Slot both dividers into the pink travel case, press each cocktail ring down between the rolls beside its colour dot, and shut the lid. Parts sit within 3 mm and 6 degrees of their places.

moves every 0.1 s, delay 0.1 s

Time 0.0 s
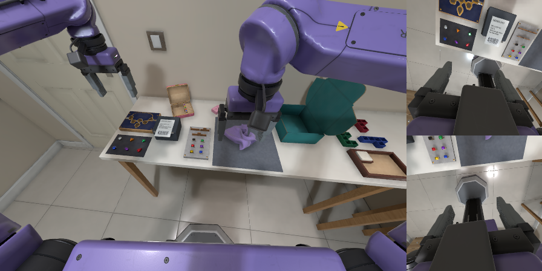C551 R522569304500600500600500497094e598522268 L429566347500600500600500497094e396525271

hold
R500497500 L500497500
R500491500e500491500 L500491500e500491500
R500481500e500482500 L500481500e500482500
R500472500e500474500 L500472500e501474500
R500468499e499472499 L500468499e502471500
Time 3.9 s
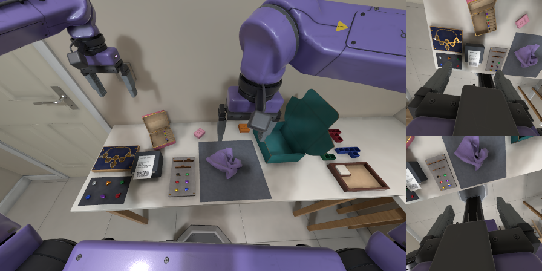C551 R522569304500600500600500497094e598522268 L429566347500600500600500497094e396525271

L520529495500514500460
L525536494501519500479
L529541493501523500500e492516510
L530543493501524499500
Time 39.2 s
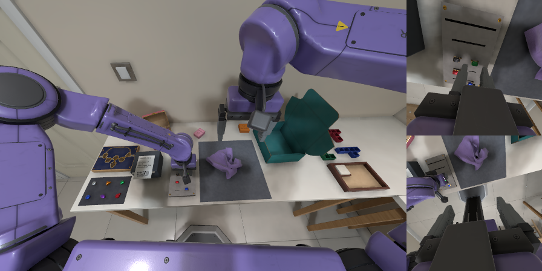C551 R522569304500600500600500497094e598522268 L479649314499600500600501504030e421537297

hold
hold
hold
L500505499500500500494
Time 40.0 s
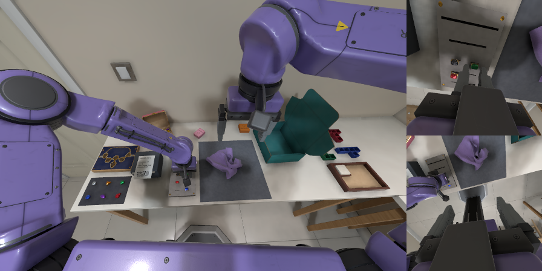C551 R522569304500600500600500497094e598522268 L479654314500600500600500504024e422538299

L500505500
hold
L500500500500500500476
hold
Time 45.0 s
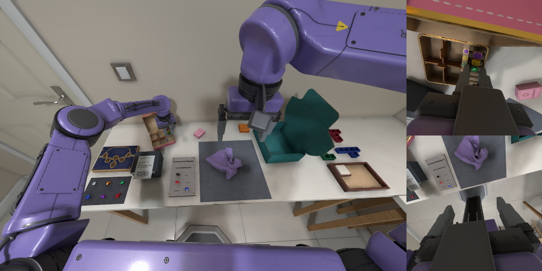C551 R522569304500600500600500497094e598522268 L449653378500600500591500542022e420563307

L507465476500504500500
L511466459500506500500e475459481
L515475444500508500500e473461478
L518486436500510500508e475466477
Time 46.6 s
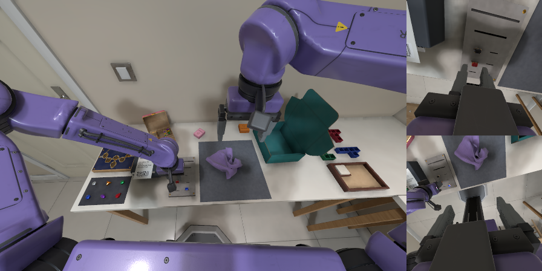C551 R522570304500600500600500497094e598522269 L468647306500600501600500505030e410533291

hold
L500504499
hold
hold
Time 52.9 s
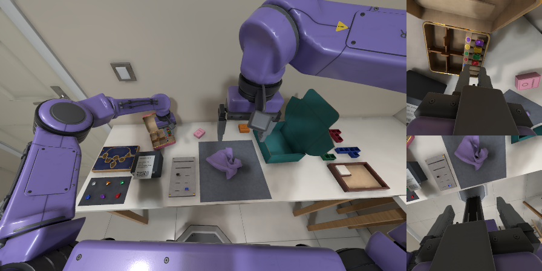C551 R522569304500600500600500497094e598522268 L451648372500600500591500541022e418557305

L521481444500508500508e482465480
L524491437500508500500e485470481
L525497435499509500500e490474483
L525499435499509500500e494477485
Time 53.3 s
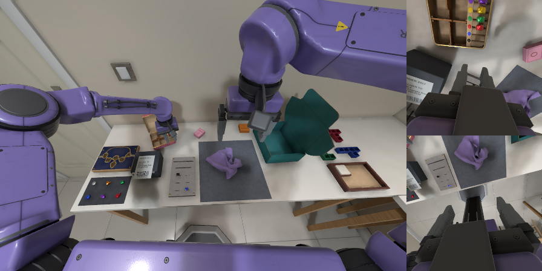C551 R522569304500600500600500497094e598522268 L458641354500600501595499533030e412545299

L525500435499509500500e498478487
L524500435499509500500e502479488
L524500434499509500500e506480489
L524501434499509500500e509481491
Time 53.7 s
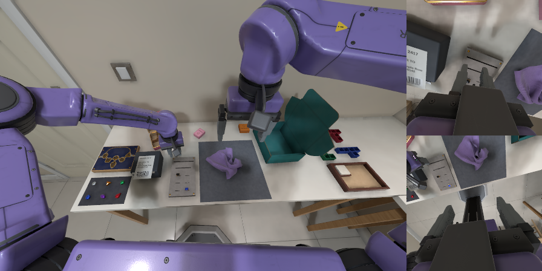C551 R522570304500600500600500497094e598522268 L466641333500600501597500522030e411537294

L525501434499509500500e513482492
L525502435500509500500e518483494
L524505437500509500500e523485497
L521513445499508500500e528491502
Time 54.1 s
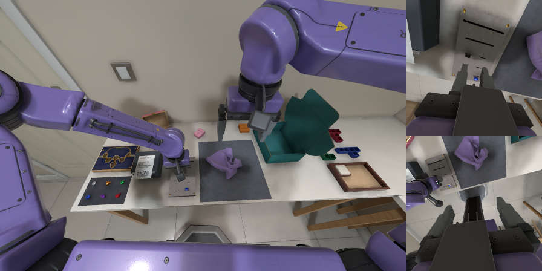C551 R522569304500600500600500497094e598522268 L475641311500600501599500512030e415530291

L517521456499506500500e531498508
L511524473499504500500
L505521487
L501514496
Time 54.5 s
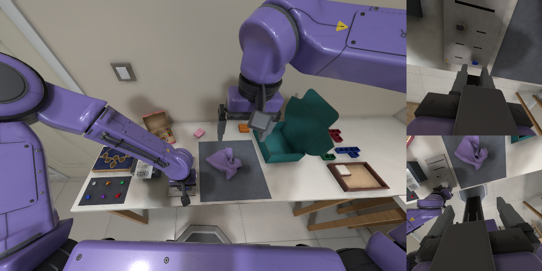C551 R522569304500600500600500497094e598522268 L480648297500600501600500505030e425529293

hold
hold
hold
L500500500500501500500
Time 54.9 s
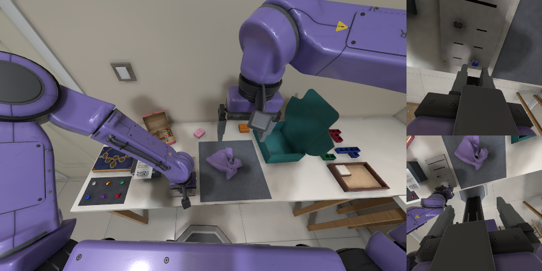C551 R522569304500600500600500497094e598522268 L480650296500600500600500505030e428530294

hold
hold
hold
L500505501500500500494
L500510502
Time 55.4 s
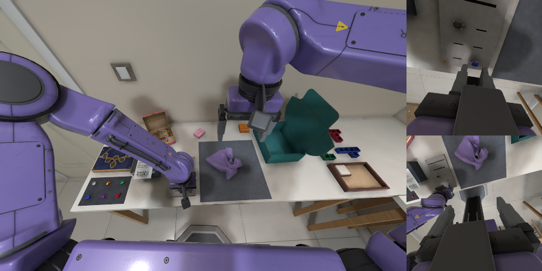C551 R522569304500600500600500497094e598522268 L480650296500600500600500504030e428530294

L500514502
L500514501
hold
L500505500
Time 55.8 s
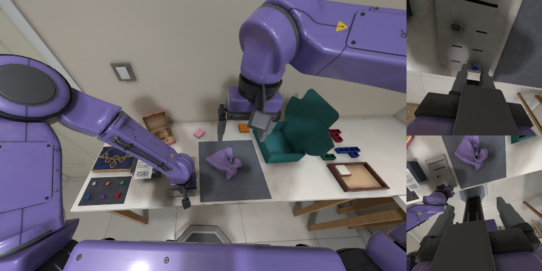C551 R522569304500600500600500497094e598522268 L480654297500600500600500504024e430532296

L500501500
L500500500500500500476
L500500500
hold
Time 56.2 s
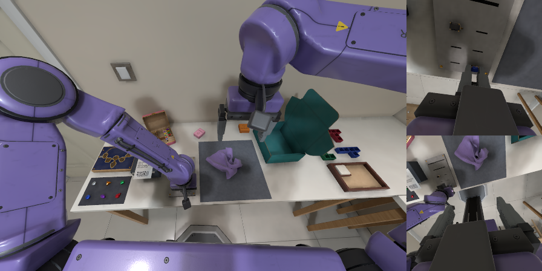C551 R522569304500600500600500497094e598522268 L480656297500600500600500504015e431532297

hold
L500498500
L500491500e491497497
L499481501
L496467509500498500500
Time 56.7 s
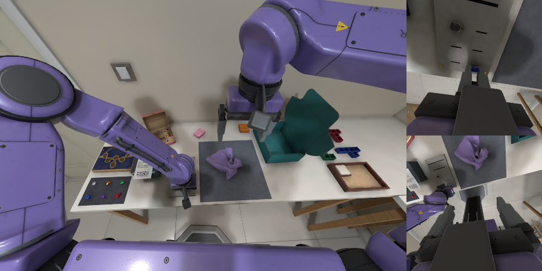C551 R522569304500600500600500497094e598522268 L480654297500600500600500504015e430532296

L493457519500496500500
L487459534500494500500e460492483
L482468547500493500500e463501489
L478481556500492500500e470510497
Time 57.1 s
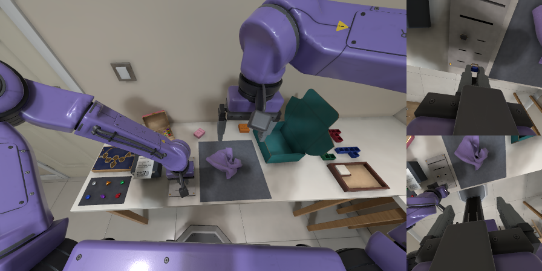C551 R522569304500600500600500497094e598522269 L477641304500600500600500508015e420528291

L476490562500491500500e479513502
L476496563500491500500e486516507
L475499563500490500500e491517509
L475500563500491500500e495518511
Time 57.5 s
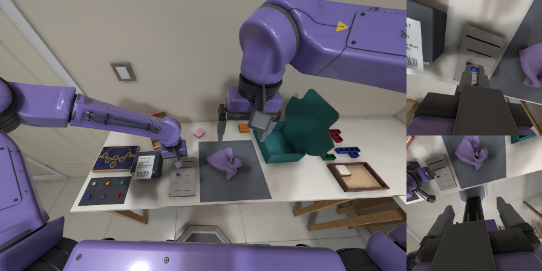C551 R522569304500600500600500497094e598522268 L470637325500600500598500519015e411532290

L475500564501491501500e498519512
L475500564501491501500e502521514
L475500564501491501500e505522515
L476501563501491500500e509524517
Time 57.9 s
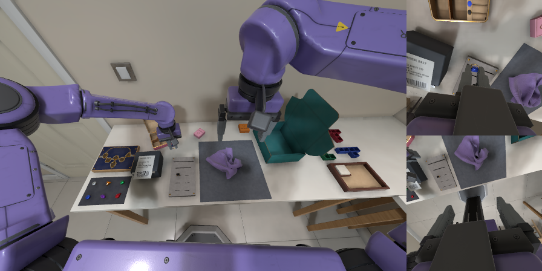C551 R522569304500600500600500497094e598522268 L461637346500600499596500529015e410538295

L477503562501491500500e512526518
L480511554501492500500e514528518
L484518544501493500500e514529517
L490522527501495500500
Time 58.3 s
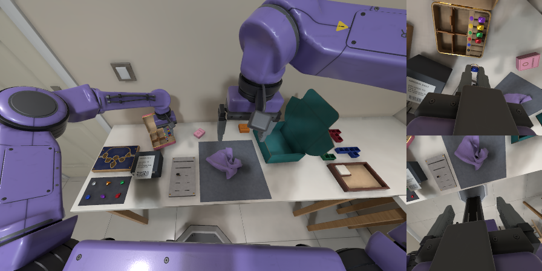C551 R522569304500600500600500497094e598522268 L453639366500600499592500539015e414547301

L496520514
L500513504
L501506501
hold
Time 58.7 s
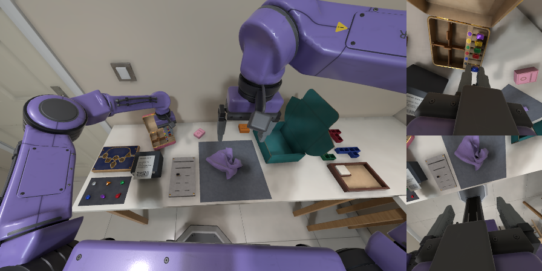C551 R522570304500600500600500497094e598522268 L452645371500600500591500542015e417554304

L500501500
hold
hold
L500503500
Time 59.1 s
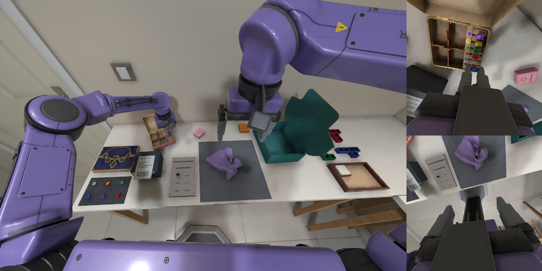C551 R522570304500600500600500497094e598522268 L452646371500600500591500542015e417554304

L500507500
L500512500
L500515500
L500517500
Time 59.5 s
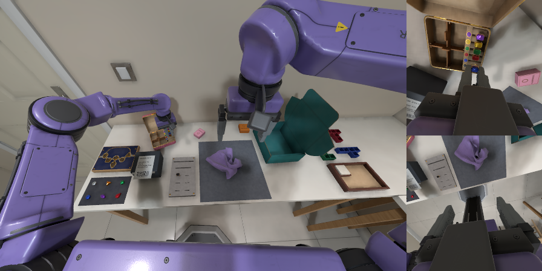C551 R522570304500600500600500497094e598522268 L452648371500600500591500542015e417555305

L500517500
L500513500
L500510499
hold
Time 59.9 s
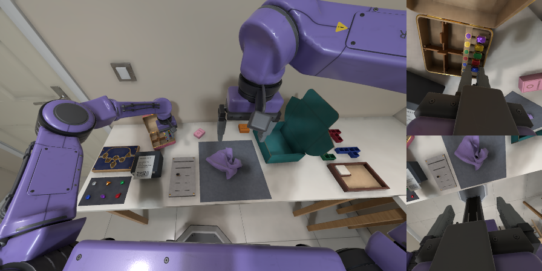C551 R522570304500600500600500497094e598522268 L451654371500600500591500542015e418558306

hold
hold
L501500500500500500510
L501500500500500500507
hold
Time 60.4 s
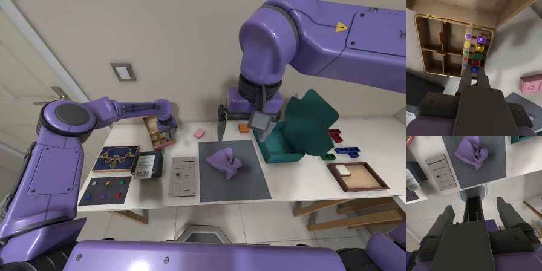C551 R522570304500600500600500497094e598522268 L451654371500600500591500542020e418559306

L500500500
L500498500
L499491500
L500481497
L503470486500502500500e488478490
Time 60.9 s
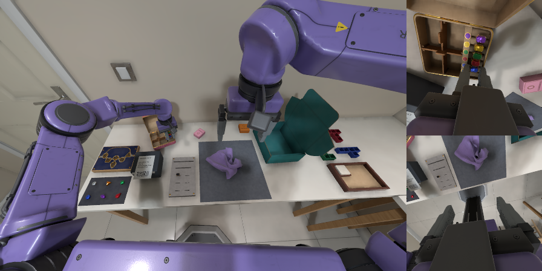C551 R522570304500600500600500497094e598522268 L452654371500600500591500542022e418558306

L508464471500505500500e483469485
L513470455500509500500e479465480
L517480443500511500508e481466479
L519491436499512500500e485471480
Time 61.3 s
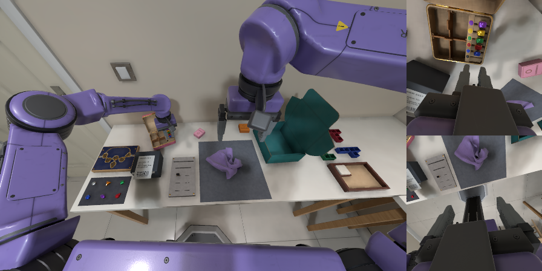C551 R522569304500600500600500497094e598522268 L454643364500600501593500537022e413549301

L519497434499512500500e488475481
L519499433499512500500e491478483
L519500433499512500500e494480485
L520502433499513500500e498482487
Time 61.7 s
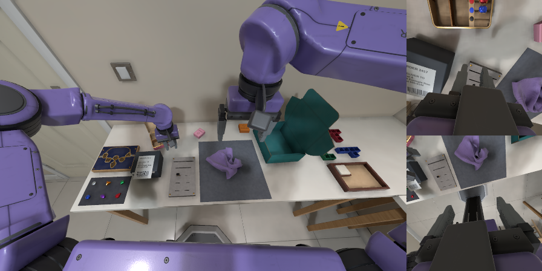C551 R522569304500600500600500497094e598522268 L460641342500600501597500524030e409539294

L519505434499512500500e503485491
L516514443499511500500e508491497
L513521455499509500500e511498504
L508525472499506500500e512505509
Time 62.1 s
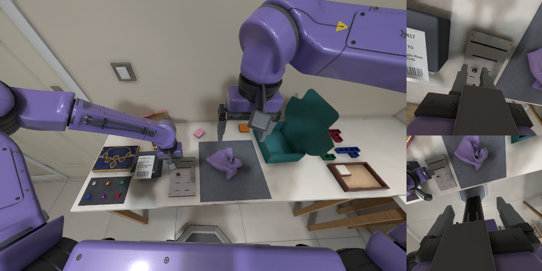C551 R522569304500600500600500497094e598522268 L466643321500600501599500510030e409534291

L504522486499504500500
L501514496
hold
hold
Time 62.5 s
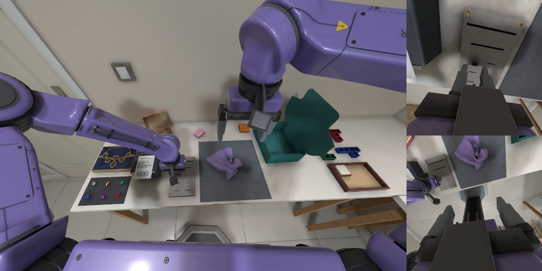C551 R522569304500600500600500497094e598522268 L468650314500600500600500504030e413535294

hold
L500505500500500500494
L500511500
L500515500
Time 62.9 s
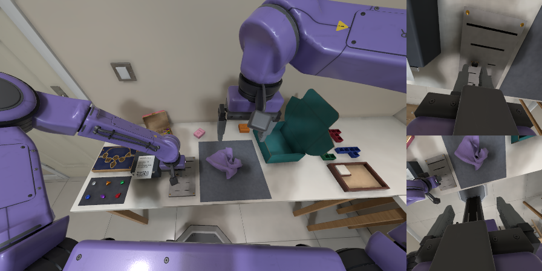C551 R522569304500600500600500497094e598522268 L468651314500600500600500504024e413536294

L500514500
L500510500
hold
hold
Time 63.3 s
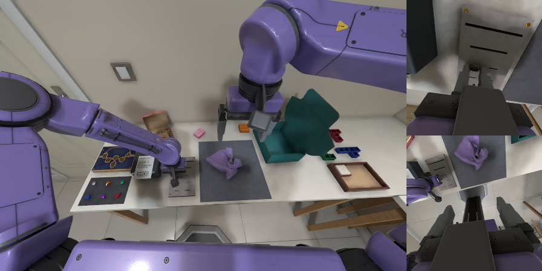C551 R522569304500600500600500497094e598522268 L468655314500600500600500504024e415538296

L500500500501500500476
hold
hold
hold
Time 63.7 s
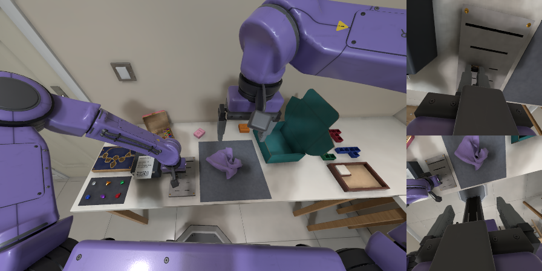C551 R522569304500600500600500497094e598522268 L468656314500600500600500504015e416538296

L500498500
L500491500
L500481502e489493492
L498467509500498500500e482490486
L494457519500495500500
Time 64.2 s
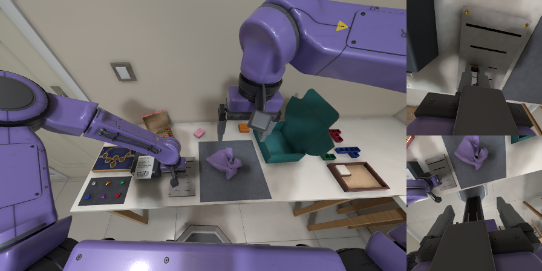C551 R522569304500600500600500497094e598522268 L468653314500600501600500504015e415536295

L490459534499492500500
L486467548499490500500
L484480558499488500500e494508503
L482489564500487500500e499513509
